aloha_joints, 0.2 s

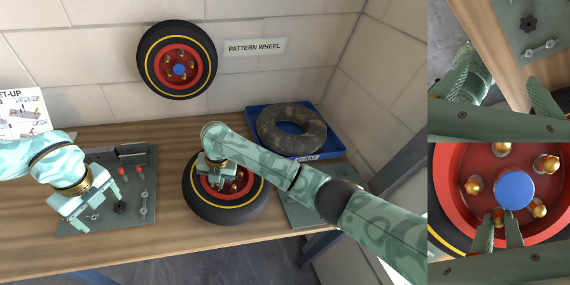R joints 45 12 -57 80 81 -119 111, 458 -74 100, 0 -1 -100, -35 -94 1, 17. L joints 95 50 -117 118 -123 79 98, 375 227 187, -1 0 -100, 77 -64 0, 87. Torso joints 456. Base. Head -9 47. Camera 112 -12 672, 67 -10 -73, -15 -99 0
[1.662, 0.875, -2.046, 2.061, -2.150, 1.382, 1.706, 0.79, 0.788, 0.210, -0.987, 1.392, 1.412, -2.083, 1.939, 0.15, 0.456, 0.000, 0.000, 0.000, -0.151, 0.822]

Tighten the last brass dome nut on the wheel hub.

[1.662, 0.875, -2.047, 2.064, -2.151, 1.383, 1.708, 0.79, 0.763, 0.205, -0.950, 1.403, 1.397, -2.101, 2.419, 0.10, 0.456, 0.000, 0.000, 0.000, -0.154, 0.821]
